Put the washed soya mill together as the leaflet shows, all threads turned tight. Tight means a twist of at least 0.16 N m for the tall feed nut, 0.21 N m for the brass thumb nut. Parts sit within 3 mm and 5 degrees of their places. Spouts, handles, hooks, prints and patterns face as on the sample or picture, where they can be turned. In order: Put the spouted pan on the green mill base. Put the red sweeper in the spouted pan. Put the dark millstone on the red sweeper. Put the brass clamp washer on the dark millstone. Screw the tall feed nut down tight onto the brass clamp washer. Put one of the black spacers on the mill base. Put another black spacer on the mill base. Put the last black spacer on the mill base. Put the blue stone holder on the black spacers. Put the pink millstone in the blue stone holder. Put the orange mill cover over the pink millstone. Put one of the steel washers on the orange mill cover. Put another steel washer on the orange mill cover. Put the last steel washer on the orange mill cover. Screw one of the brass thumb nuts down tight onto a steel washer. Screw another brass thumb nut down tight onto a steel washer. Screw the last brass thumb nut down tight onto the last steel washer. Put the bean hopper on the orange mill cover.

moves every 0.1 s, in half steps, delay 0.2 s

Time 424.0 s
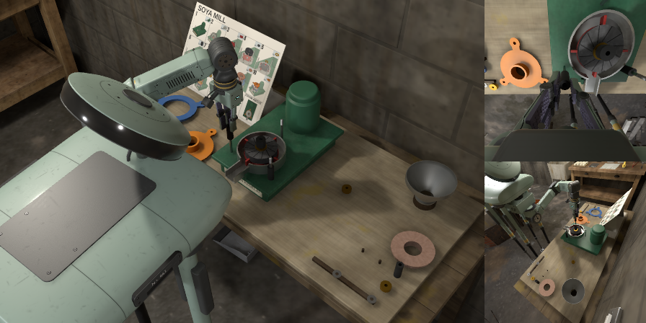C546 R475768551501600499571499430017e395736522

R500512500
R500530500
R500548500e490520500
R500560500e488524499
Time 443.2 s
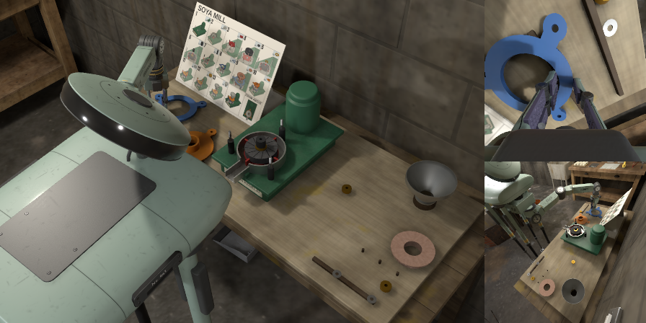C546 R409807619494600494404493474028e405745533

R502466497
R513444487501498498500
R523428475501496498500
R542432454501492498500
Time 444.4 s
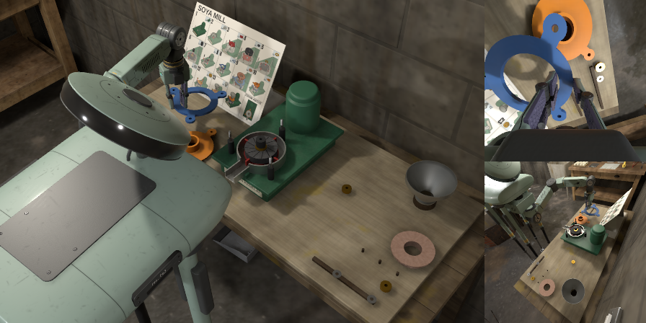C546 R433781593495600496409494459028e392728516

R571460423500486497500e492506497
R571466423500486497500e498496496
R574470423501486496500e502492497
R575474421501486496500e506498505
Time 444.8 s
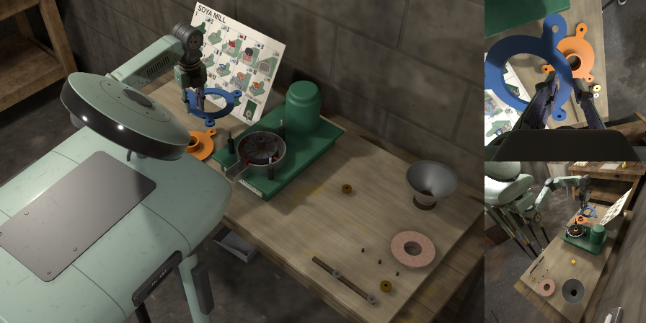C546 R448772576496600498414495450028e390728514

R574480423500486497500e511500511
R576486420500486497500e516502518
R576490420501486496500e519502520
R575492421501486496500e525494520
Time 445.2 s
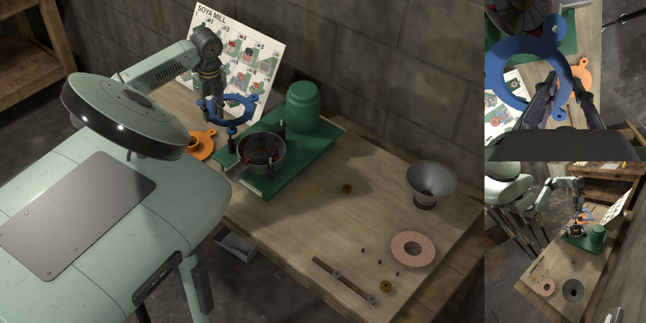C546 R464766559497600499420497441028e391726514

R574494423501486496500e532504530
R562500434502488497500e530504529
R548506452500490497500e525494517
R529516472500494497500e514498508
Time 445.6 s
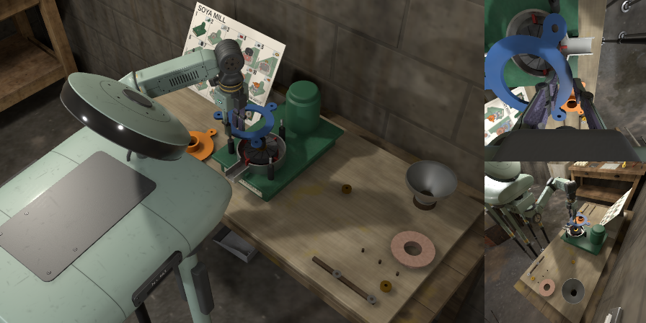C546 R481765541498600500427499432028e397726519

R511524489
R502516497
hold
hold
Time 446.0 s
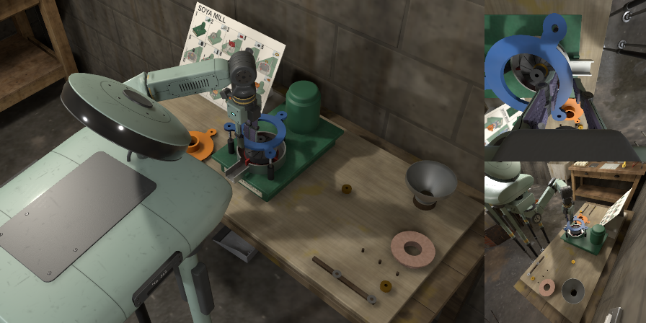C546 R487769534499600500430499429028e400726522

hold
R499500502
R500502500501500498500
R500506500
R500508500501502498500
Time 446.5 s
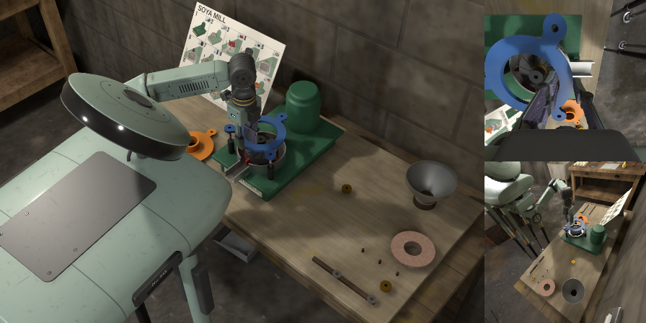C546 R487770534499600500430499429028e400726522

R500508500
R500510500
R500510500
R500510500
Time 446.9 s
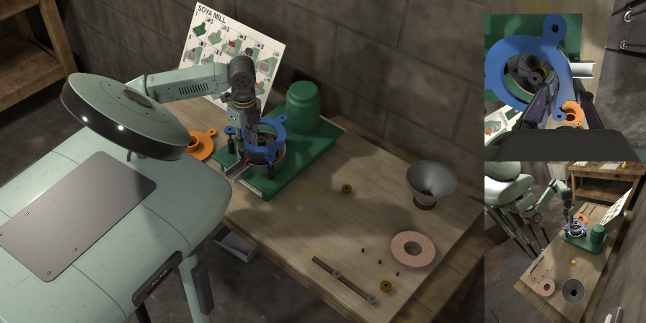C546 R487772534499600501429500429028e400727522

R500508500
R500508500
R500510500
R500510500
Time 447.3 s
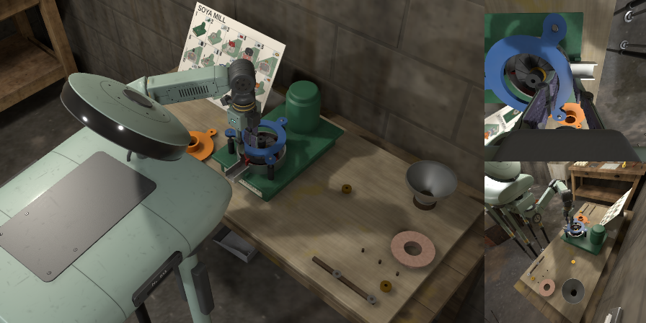C546 R487774534500600500429500429028e399728522

R500506500
R502502501
R500500503
R497500500
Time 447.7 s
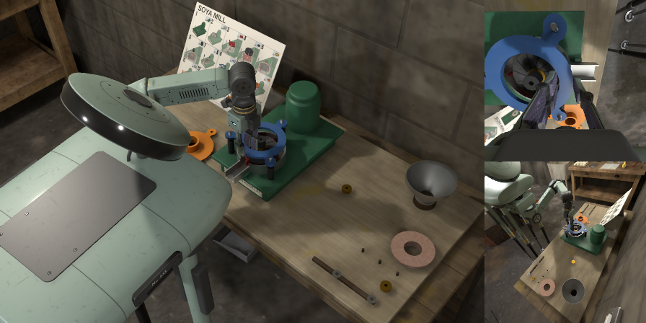C546 R487776534499600500429500429028e399729522

hold
R501498496
R504500495
R504506498
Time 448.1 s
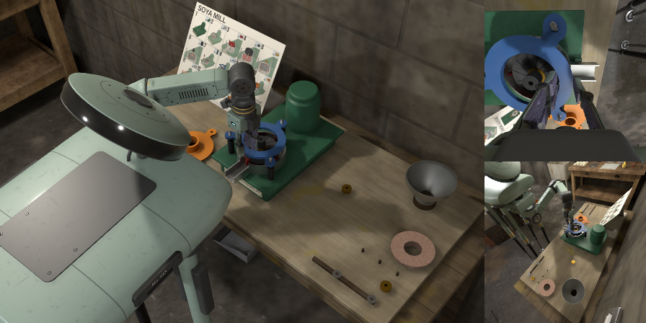C546 R487777534500600501429500429028e399729522

R500508500
R500510500
R500510500
R499510502
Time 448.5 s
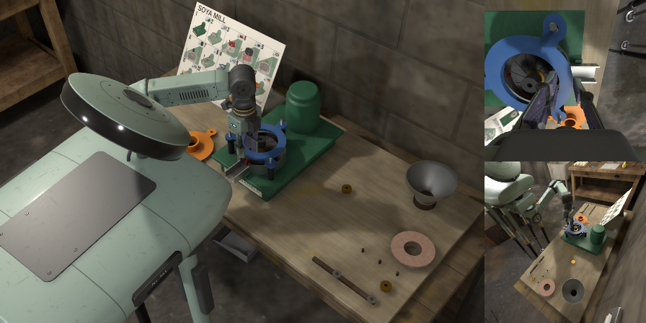C546 R488778534500600501430500429028e399729523

R499508502
hold
hold
R500500500500500500512
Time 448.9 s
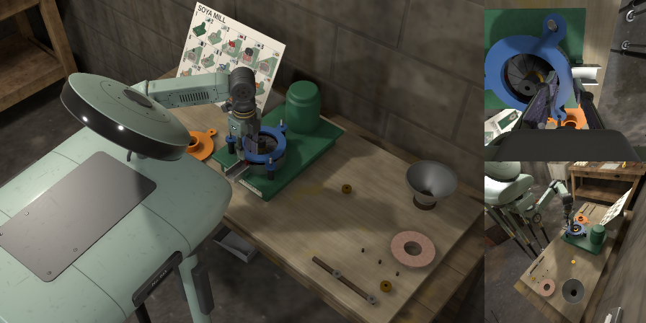C546 R487780534500600500429500429028e399730523

hold
hold
hold
hold
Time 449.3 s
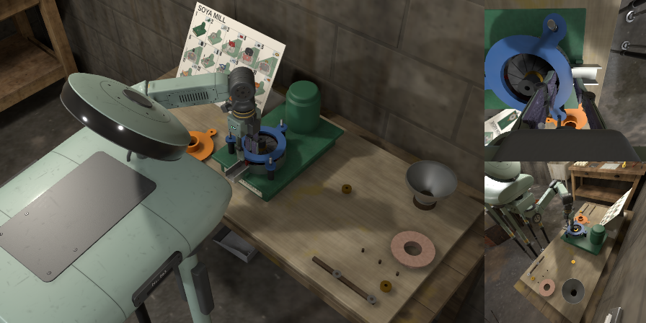C546 R487780534500600500429500429036e398731523

hold
R500486500
R503472500
R505466497
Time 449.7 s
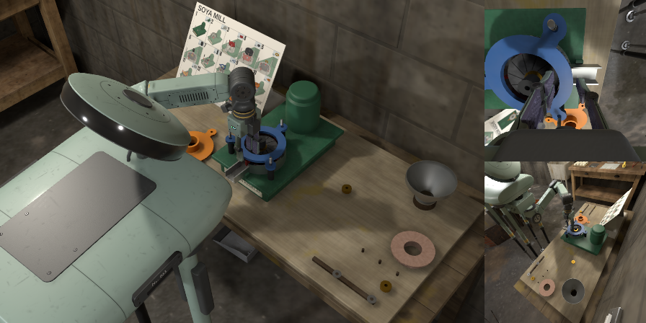C546 R487780534500600500429500429040e398731523

R515466491500500500540
R536466477500502500540
R557472463500504500540e554472522
R577480454500506500540e575488541
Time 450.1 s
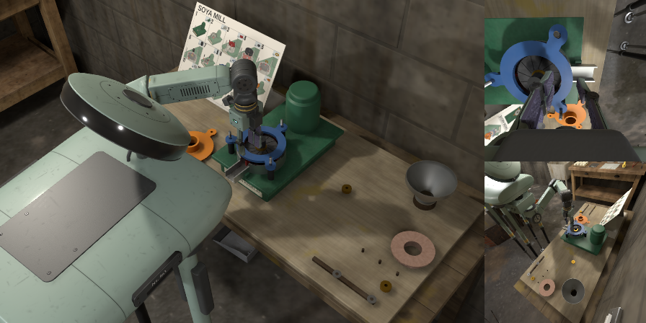C546 R490773533500600500429500429044e400727522

R587488449500506500540e588500549
R586500446500506500540e591490536
R590508444498506499540e595486529
R588514447498504499539e601508534
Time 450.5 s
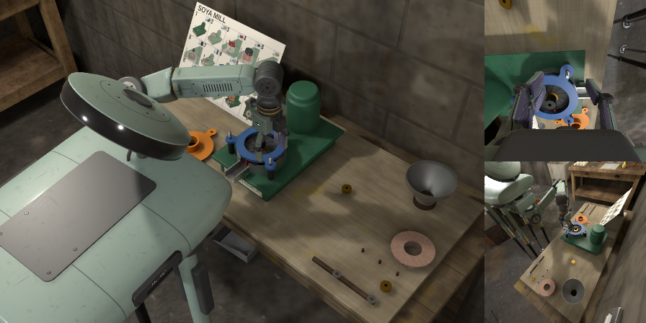C546 R507769522500600501426500433077e416724530

R589520445500506500500e606512530
R589526445501506498500e602502517
R586526446500506497500e599500507
R586528446500506497500e605524512
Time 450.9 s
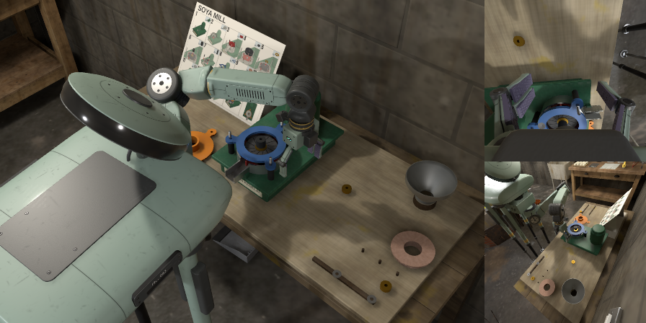C546 R527772510499600500423500436112e439723537

R585528447500506497500e606530505
R587528449498506499500e604516491
R584528449500504500500e596508482
R588528447501504498500e597506474
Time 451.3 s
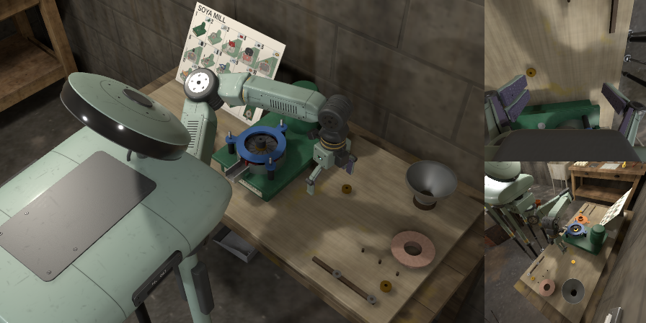C546 R545778498499600500420500439120e462726538

R588528447500506497500e592510471
R587526449500506497500e590514467
R587528449500506497500
R587530449500506497500
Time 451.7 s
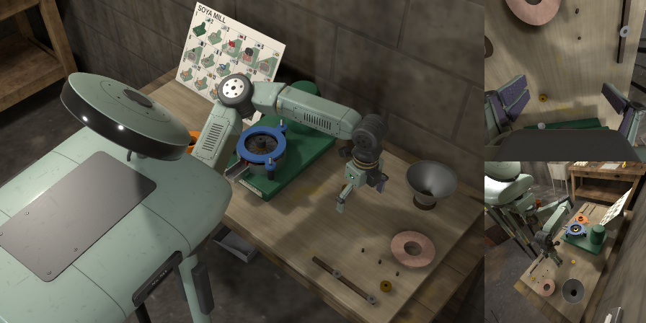C546 R565784486499600500418499443120e484728532

R585528450501506498500
R587526449501506498500
R584528449500506497500
R573530459500504497500
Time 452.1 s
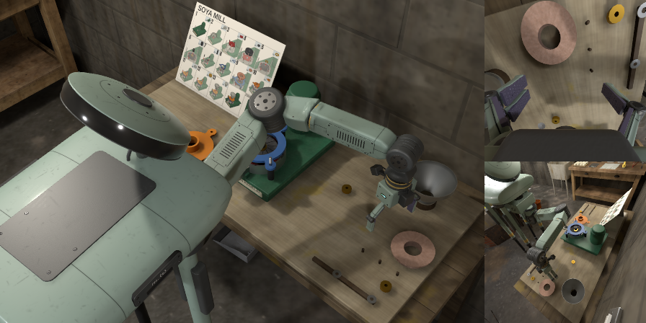C546 R584791474499600500416499446120e504732522

R559530467500504497500
R534530483
R512528497
R503518502
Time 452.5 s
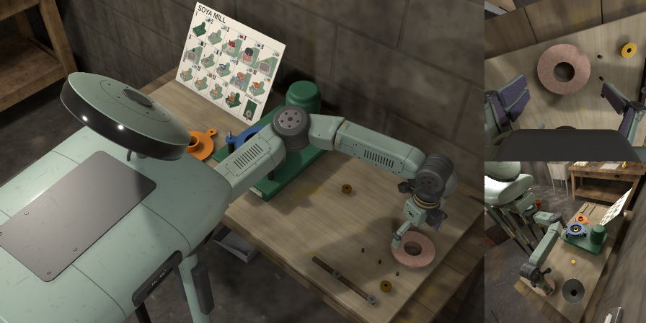C546 R598797465499600500414499449120e519737510

hold
hold
hold
hold
R499508502
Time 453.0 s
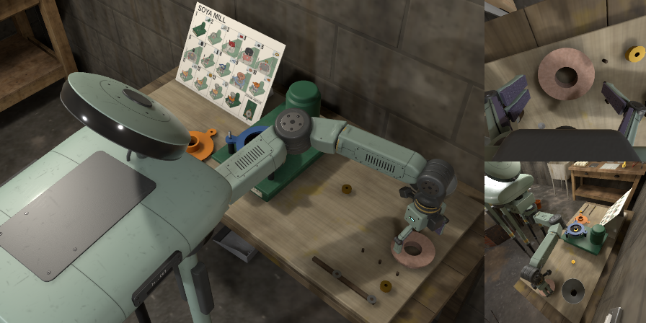C546 R599800465500600500414500449120e520739509

R497518500
R497532500
R498540499
R498536499
R498524499500500500460
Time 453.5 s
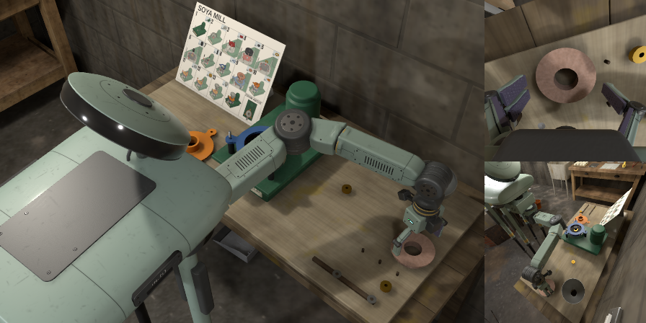C546 R598804465500600500414500449120e520741510

R500512500500500500460
R502506501500500500460
R502502501500500500460
R500502500500500500490
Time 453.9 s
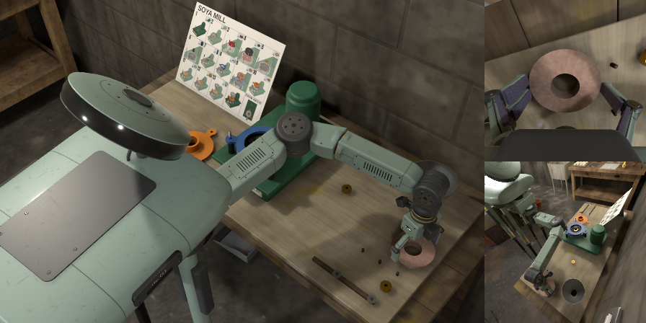C546 R598810465500600500414500449113e520744510

R500502500500500500490
R500502500500500500490
hold
hold
